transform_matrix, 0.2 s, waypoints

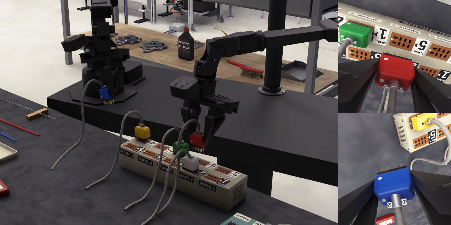R 373 -231 169, 30 22 -93, 20 94 29, 33. L 407 38 124, 23 -6 -97, 18 98 -2, 33. Camera 1427 526 678, -80 -44 -40, -48 88 -1
right matrix: -0.933 0.203 0.298 0.373 0.274 0.936 0.221 -0.231 -0.234 0.287 -0.929 0.169; gripper: 0.033
left matrix: -0.958 0.180 0.225 0.407 0.171 0.984 -0.058 0.038 -0.232 -0.017 -0.973 0.124; gripper: 0.033

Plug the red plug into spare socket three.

right matrix: -0.933 0.201 0.298 0.373 0.272 0.936 0.222 -0.231 -0.235 0.288 -0.928 0.169; gripper: 0.023
left matrix: -0.955 0.187 0.229 0.408 0.177 0.982 -0.065 0.046 -0.237 -0.021 -0.971 0.144; gripper: 0.028
